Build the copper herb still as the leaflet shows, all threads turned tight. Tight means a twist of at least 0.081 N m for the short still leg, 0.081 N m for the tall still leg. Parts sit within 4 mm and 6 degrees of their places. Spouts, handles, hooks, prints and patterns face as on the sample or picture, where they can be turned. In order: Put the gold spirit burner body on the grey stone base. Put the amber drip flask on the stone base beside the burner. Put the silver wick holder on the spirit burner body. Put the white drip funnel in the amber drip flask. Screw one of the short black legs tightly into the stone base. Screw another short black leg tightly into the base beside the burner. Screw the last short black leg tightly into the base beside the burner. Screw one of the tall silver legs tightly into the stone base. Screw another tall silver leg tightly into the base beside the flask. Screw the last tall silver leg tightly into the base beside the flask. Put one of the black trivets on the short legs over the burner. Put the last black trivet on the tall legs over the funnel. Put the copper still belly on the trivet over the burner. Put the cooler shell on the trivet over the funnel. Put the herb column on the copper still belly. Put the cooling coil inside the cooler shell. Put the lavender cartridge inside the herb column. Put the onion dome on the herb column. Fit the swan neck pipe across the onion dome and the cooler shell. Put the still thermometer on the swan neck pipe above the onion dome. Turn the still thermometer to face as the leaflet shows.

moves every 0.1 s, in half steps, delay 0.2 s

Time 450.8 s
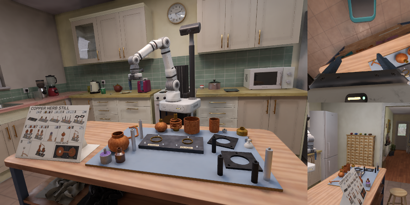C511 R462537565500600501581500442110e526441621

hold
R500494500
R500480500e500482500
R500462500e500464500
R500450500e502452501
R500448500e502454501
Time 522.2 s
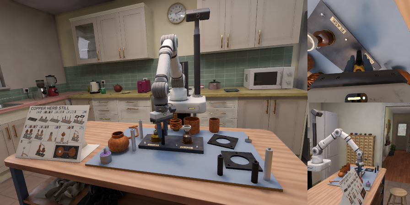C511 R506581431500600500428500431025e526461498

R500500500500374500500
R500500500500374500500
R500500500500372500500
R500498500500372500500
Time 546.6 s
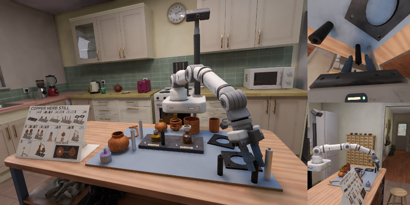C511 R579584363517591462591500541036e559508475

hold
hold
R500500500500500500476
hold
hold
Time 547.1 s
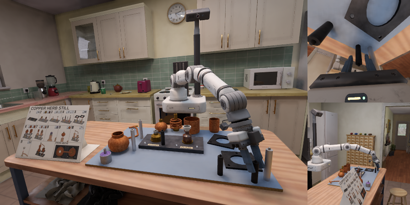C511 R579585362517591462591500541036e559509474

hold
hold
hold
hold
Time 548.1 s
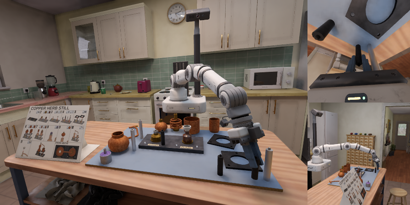C511 R579579362517591462591500541018e559507475

R455432537505474506500
R438450549506466509500
R424468559507458510500
R410486571509450511500
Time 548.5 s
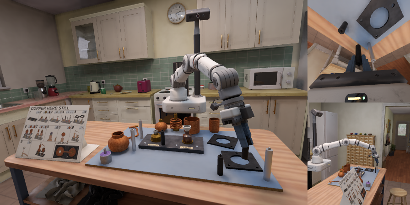C511 R572564368518592467584503554018e555492478

R400498579510444510500
R398504582510442510500
R397506584510440507500
R397506584509438504500
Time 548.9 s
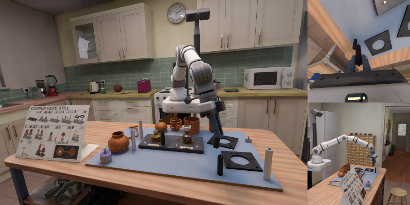C511 R553562383521596480559504581018e545479483

R395506583508438503500
R395506583507438500500
R397506584507438497500
R395506583508440496500
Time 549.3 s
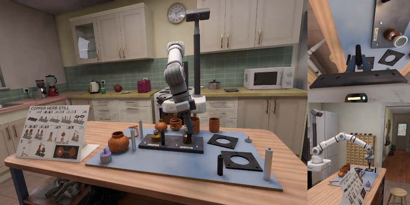C511 R532563400524597495520500598018e534473488

R395504583507440493500
R395506583507438490500
R395506583504438488500
R395506583505440486500
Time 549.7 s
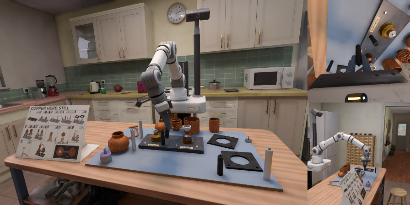C511 R511564417527596511477495597018e522472492

R401506582504444483500
R419522566503454485500
R441538546502466490500
R468544524501480496500
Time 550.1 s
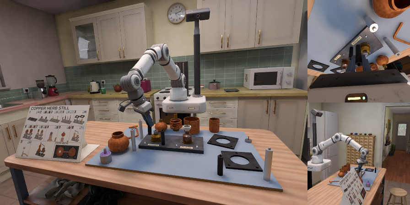C511 R490566434530592526440498580018e510474495

R489540509501492498500
R499526502
R500514500
R500504500
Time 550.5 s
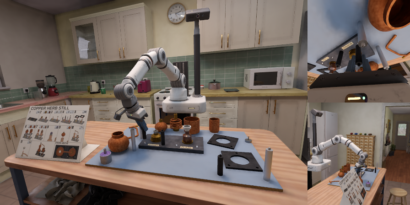C511 R484574438530590531430499572018e505479494

hold
hold
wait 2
R502504501
R502508501
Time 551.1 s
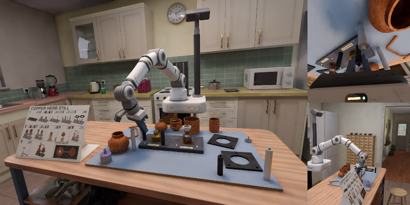C511 R484575438530590530430499572018e505481494

R502510501
R500508500
R499508502
R499508502
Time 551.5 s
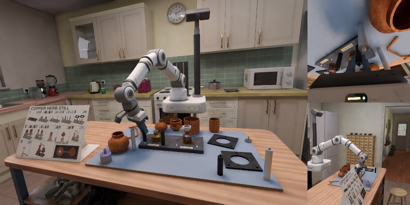C511 R484577438530590530430499572018e505481494

R500508500
R500508500
hold
hold
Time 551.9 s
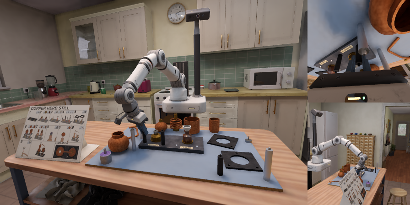C511 R484579438530590530430499572018e504482493

hold
R500500500500500500517
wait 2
R500500500
hold
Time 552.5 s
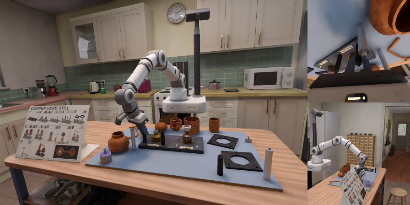C511 R484579439530590531430499572026e504482493

hold
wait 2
R500500500495500504500
R500500500488500511500
R498498499478500524500
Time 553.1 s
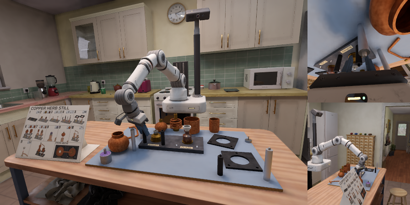C511 R484579438530590531430499572035e504483493

R497496498467500536500
R497498498465494536500
R497500498468484529500
R497504498476476520500
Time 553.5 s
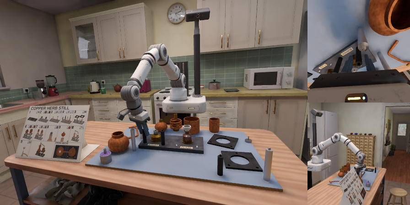C511 R483579438516597517430499572035e509471497

R498504496488476511500
R501504498497482505500
R500502500
R499500502500496500500
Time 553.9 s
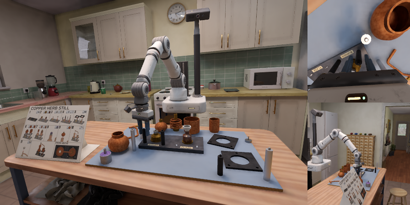C511 R483580438500600501421500561035e513462502

hold
hold
hold
R500500500500502500476
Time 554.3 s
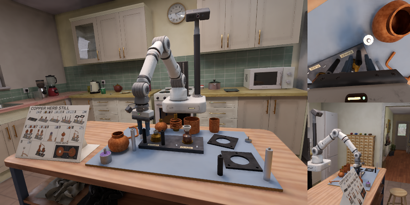C511 R483580438500600500418500558035e513462502

R500500500500512500500
R500500500500550500500
R502500501500592500500
R502500501500614500500
R502500501500618500500
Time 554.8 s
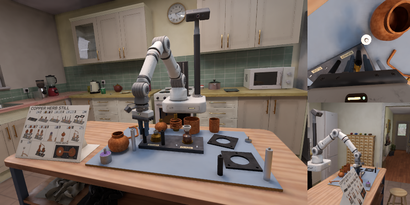C511 R483580438500600500427500569021e513462502

R502498501500620500500
R502498501500620500500
R502498501500620500490
R502498501500620500500
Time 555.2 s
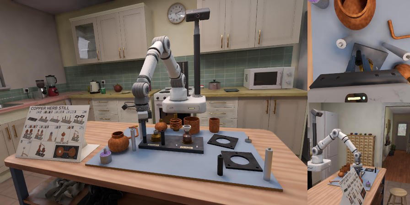C511 R483580438500600500501500600018e513462502

R502498501500620500500
R502498501500618500500
R502498501500618500500
R502498501500620500500
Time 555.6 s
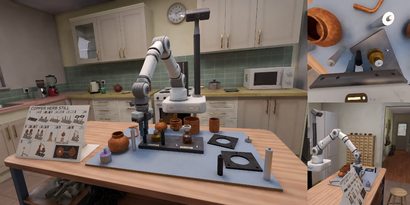C511 R483580438500600500568500573018e513462502

R502498501500620500500
R502498501500620500500
R502498501500620500500
R502498501500620500500
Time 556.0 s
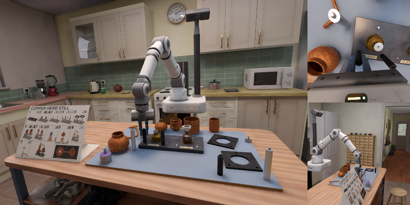C511 R483580438500600500599500487018e513462502

R502498501500618500500
R502498501500618500500
R502498501500620500500
R502498501500620500500
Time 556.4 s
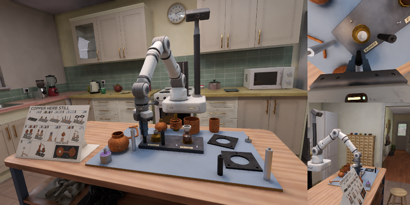C511 R483580438500600501556501417018e513462502

R502498501500620500500
R502498501500620500500
R502498501500620500500
R502498501500618500500
